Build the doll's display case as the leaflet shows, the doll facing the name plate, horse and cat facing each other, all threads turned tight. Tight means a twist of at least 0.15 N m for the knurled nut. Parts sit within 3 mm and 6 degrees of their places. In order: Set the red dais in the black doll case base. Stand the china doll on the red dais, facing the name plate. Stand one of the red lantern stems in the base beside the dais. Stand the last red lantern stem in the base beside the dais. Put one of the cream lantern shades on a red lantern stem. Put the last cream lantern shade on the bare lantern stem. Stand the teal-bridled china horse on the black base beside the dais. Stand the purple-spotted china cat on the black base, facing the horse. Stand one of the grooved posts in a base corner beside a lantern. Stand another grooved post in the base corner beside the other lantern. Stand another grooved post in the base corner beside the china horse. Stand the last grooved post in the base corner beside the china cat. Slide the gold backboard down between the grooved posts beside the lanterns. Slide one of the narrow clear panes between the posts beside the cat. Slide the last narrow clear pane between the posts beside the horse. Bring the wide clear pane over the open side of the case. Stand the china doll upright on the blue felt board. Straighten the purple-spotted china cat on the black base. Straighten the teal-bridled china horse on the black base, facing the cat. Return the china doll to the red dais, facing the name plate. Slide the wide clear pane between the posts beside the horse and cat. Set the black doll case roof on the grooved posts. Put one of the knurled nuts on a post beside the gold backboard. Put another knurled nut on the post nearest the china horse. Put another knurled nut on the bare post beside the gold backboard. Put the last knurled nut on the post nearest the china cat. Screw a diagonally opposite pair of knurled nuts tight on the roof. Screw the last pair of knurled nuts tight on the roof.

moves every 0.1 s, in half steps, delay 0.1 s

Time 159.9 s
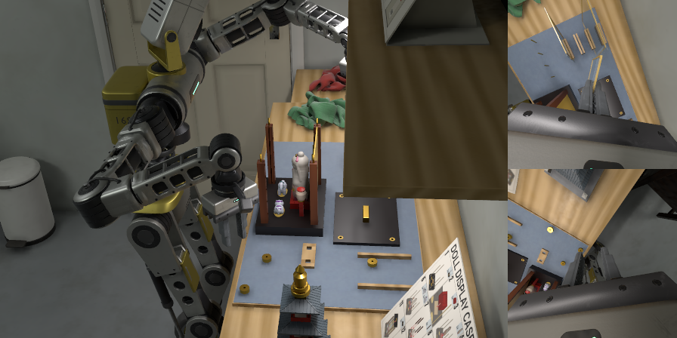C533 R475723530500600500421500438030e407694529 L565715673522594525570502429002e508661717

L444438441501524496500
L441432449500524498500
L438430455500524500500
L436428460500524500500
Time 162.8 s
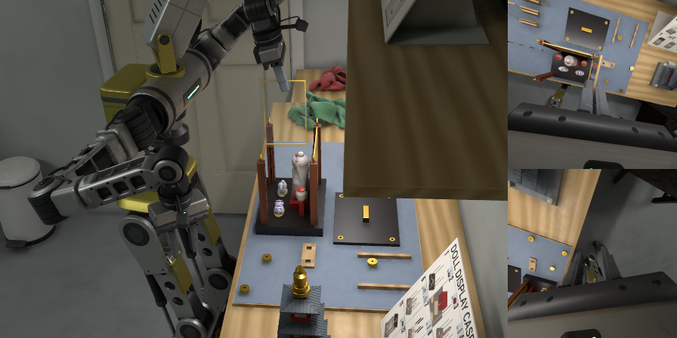C533 R447723521500600500410500456030e381694535 L507683625525597496487500401002e505641698

L502498504
R502500502
L500500500
hold
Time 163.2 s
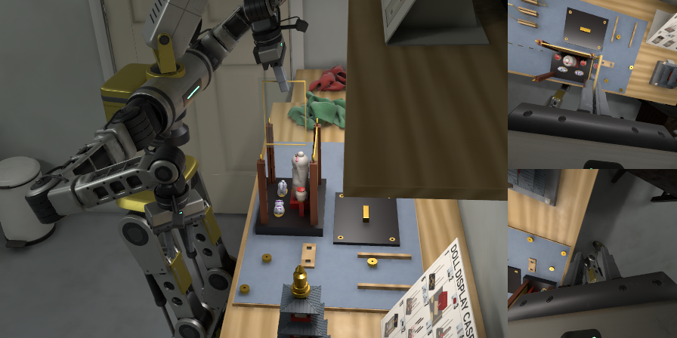C533 R447723522500600500410500456030e381694535 L508682626525597496487500401002e505641698

hold
hold
L500514500
L502528500
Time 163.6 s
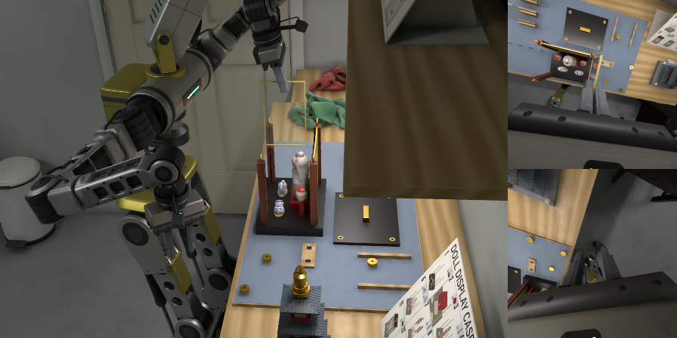C533 R447723521500600500410500456030e381694535 L507684626525597496487500401002e505641698

L502540502
L500544502
L500528500
L498508500
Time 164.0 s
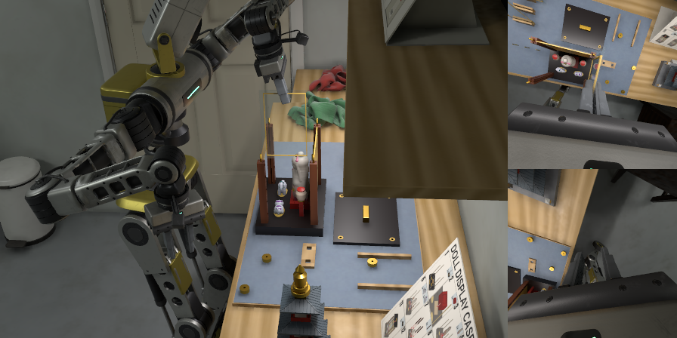C533 R447723521500600500410500456030e381694535 L508692626525597496487500401002e508644698

hold
L500500500
L502502500
L502512500
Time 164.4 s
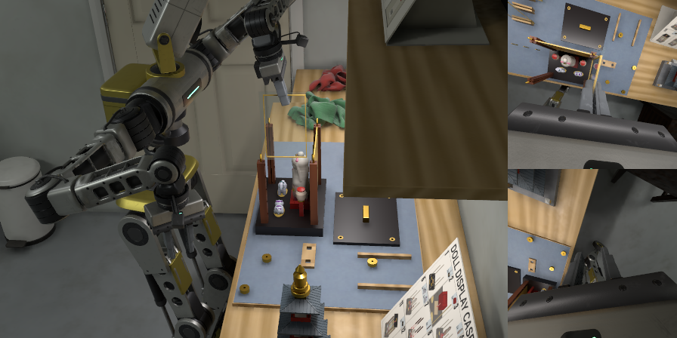C533 R447723521500600500410500456030e381694535 L508692626525597496487500401002e508645698

L500522502
L500516502e500500502
hold
hold
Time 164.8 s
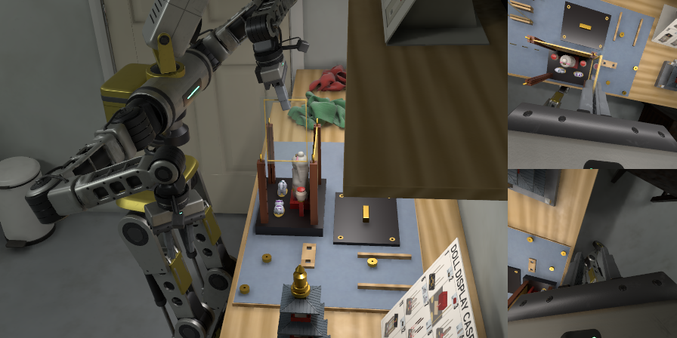C533 R447723521500600500410500456030e381694535 L508695626525597496487500401002e509645699

hold
L500526500
L500556500
L500574500
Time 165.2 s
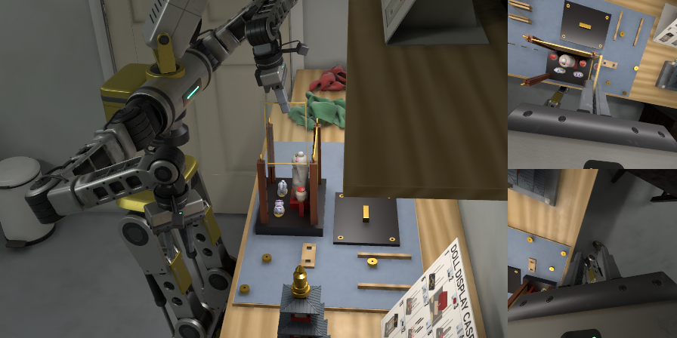C533 R447723521500600500410500456030e381694535 L508699626525597496487500401002e509646699

L500582500e517526492
L498586500e515524488
L498586500e516530484
L500586500e516532482
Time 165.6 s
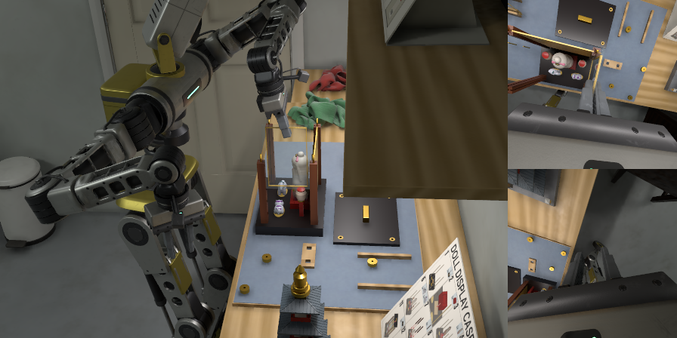C533 R447723521500600500410500456030e381694535 L508718626525597496487500401002e513652697

L500584500
L498576500
L498566500
L500546500
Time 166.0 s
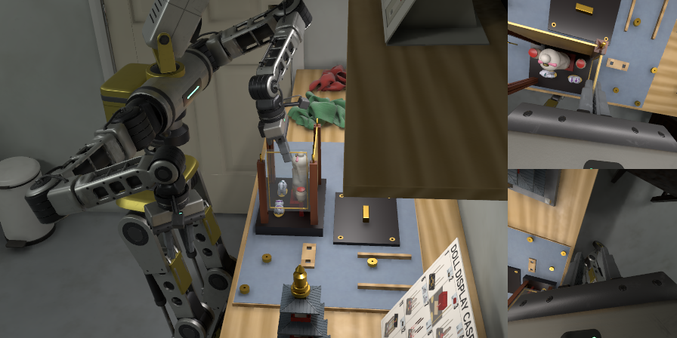C533 R447723521500600500410500456030e381694535 L508736626525597496487500401002e517659693

L500530500
L500524500
L500522500
L500512500
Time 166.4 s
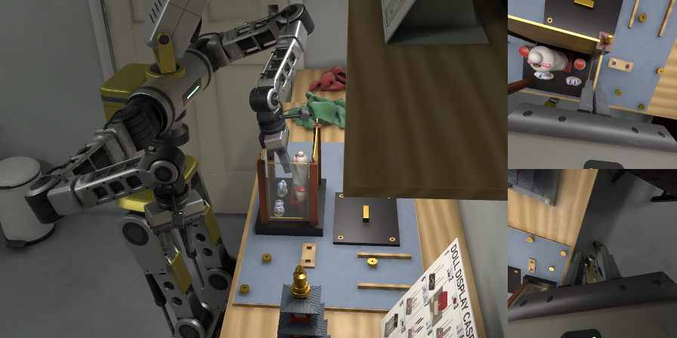C533 R447723521500600500410500456030e381694535 L508743626525597496487500401002e518664691

hold
L500502500
hold
L500502500502500500514
hold
L500502500500500500500
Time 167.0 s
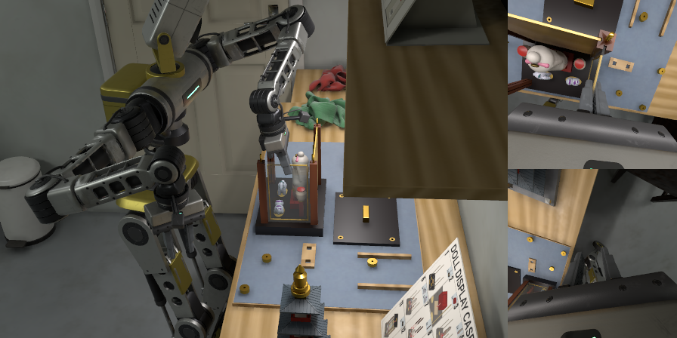C533 R447723521500600500410500456030e381694535 L508744626525597497487500401014e518664690

hold
hold
hold
L500466500e491476507
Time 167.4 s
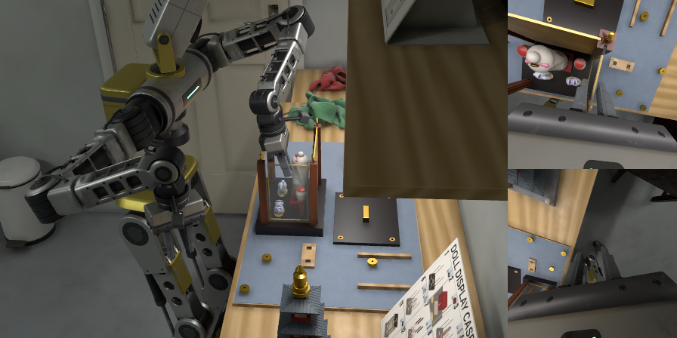C533 R447723521500600500410500456030e381694535 L508744626525597497487500401016e518665690

L500434502500498500500
L503422512500486500500
L509424525500474500500
L520428544500468500500
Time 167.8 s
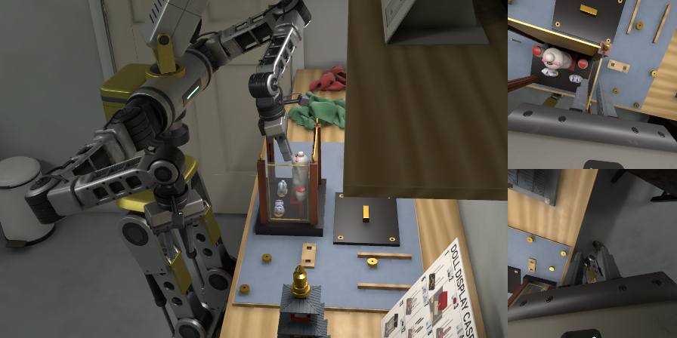C533 R447723521500600500410500456030e381694535 L508730628526597498494500400016e516658693

L528434561502466500500e487466560
L534446574502464502500e487472570
L539456582502464502503
L545466585502464500500
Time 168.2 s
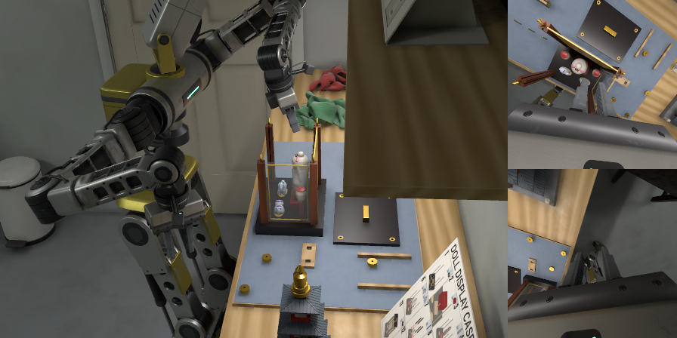C533 R447723521500600500410500456030e381694535 L515717642525597506521500402016e514651706

L549476585502466500500
L553484582502466500500e489506570
L555490582502464500500e488508564
L557496582502464500500e489514560
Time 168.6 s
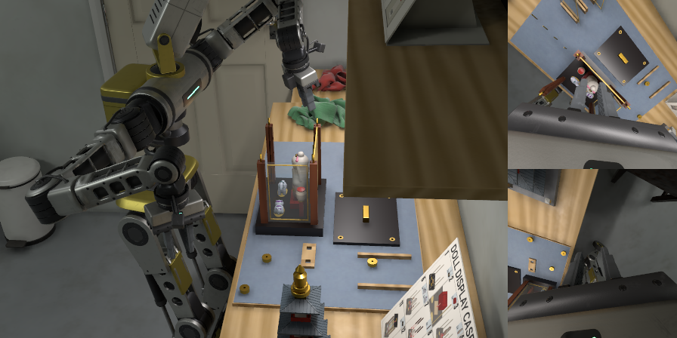C533 R447723521500600500410500456030e381694535 L526712660522597513546501411019e512652723

L556502580502464500500e491518554
L556510580502466500503e490522550
L558514579502466500500e492524545
L556518578500464500500e493524539
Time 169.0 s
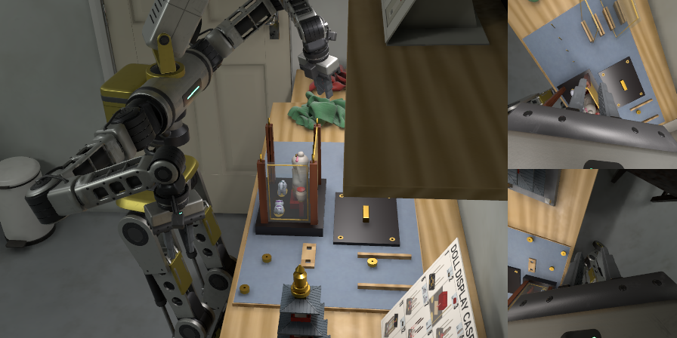C533 R447723521500600500410500456030e381694535 L539713678517597519568502427022e509656736

L556524578502464500500e494524535
L554530578502466500500e496526531
L552536576500466500500e495526527
L550542574500466500500
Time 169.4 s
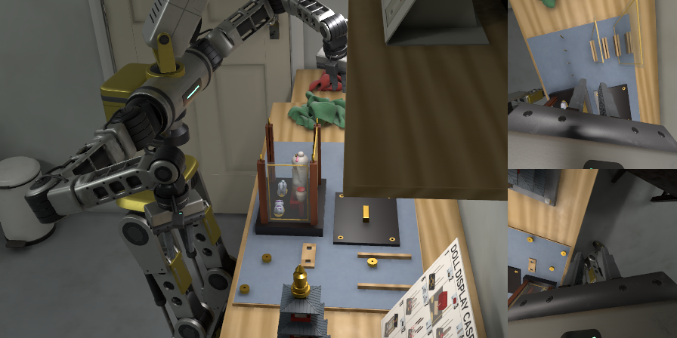C533 R447723521500600500410500456030e381694535 L551719696511597523586503448022e508662744

L547548571502464500500
L540558561502464500500
L533564552502466500500
L521562536500472500500e509534505
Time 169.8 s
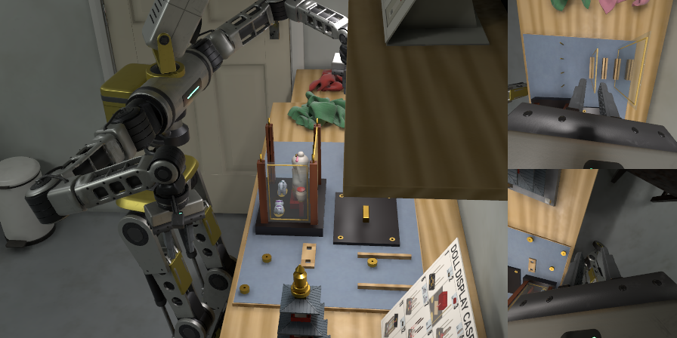C533 R447723521500600500410500456030e381694535 L561732712503597526597504477022e509670748

L510554519500478498500e508532503
L503532506
L502510500500496500500
hold
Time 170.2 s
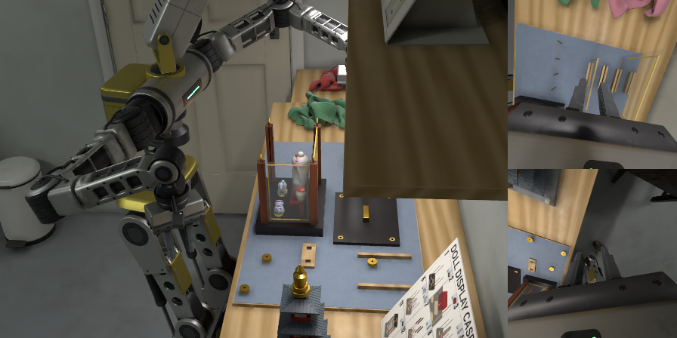C533 R447723521500600500410500456030e381694535 L563740714500597526599503487022e510674748

hold
L498520500500502500500
L498542500
L500552500
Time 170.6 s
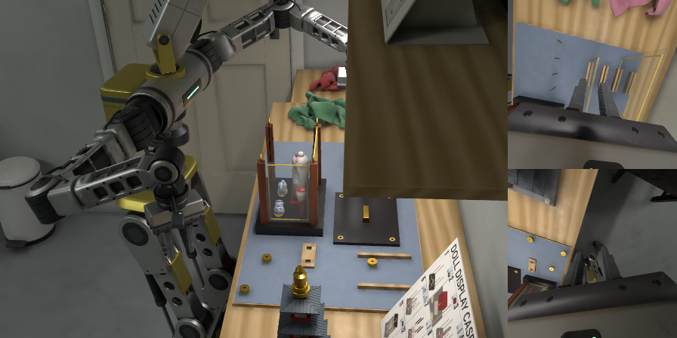C533 R447723521500600500410500456030e381694535 L563745714500597526599504487022e511676748

L500546498
L500526500
L500508500
hold
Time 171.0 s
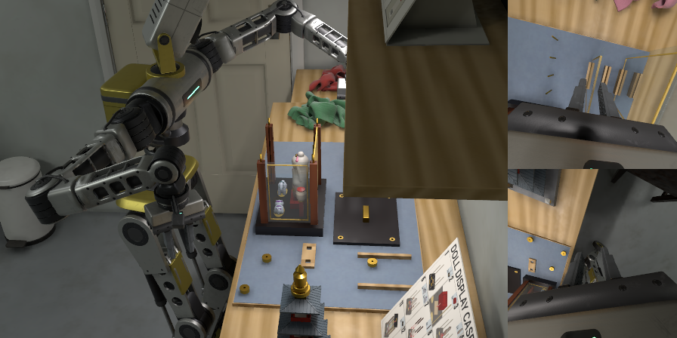C533 R447723521500600500410500456030e381694535 L563751714500597526599504486022e512679747

L500500500500500500478
hold
hold
hold
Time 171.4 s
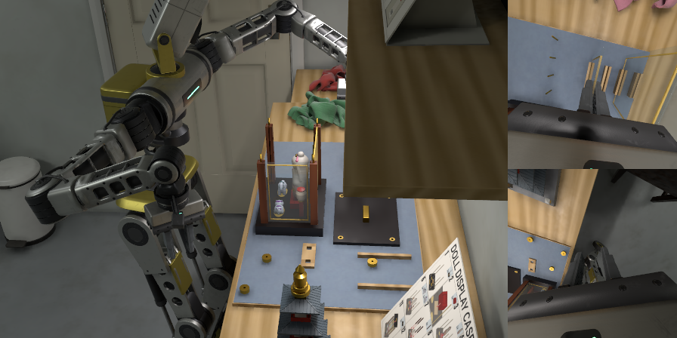C533 R447723521500600500410500456030e381694535 L563751714500597526599504486002e512679747

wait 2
L500466500500498500500
L498432498500496500500
L489418493500484500500e490466501
L479422491500470500500
